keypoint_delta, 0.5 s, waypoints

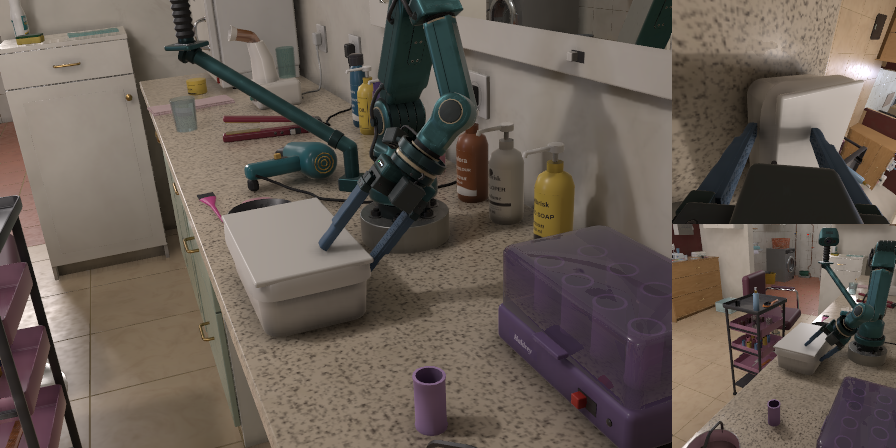R -17 402 883, -64 77 -2, -74 -62 -24, 63. Camera 484, -3 38 93, 100 9 0

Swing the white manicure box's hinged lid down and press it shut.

R501499501512508503494496497
